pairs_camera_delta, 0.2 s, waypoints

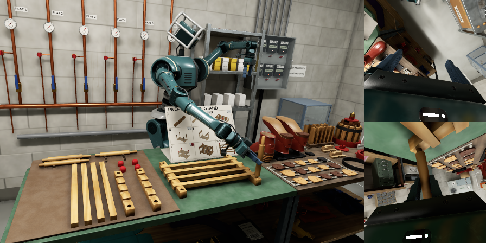R 342 176 1124, 77 64 7, 14 -28 95, 24. L 468 -335 1806, -7 96 28, 52 -21 83, 110. Base. Camera 578, 7 -96 -28

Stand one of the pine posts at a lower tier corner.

R: position x=+0 y=+5 z=+1 rotation rx=+0.2 ry=-0.4 rz=+0.5 grip=-23 | L: position x=+0 y=+1 z=+0 | base forward=+0 left=+0 turn_left=+0.0
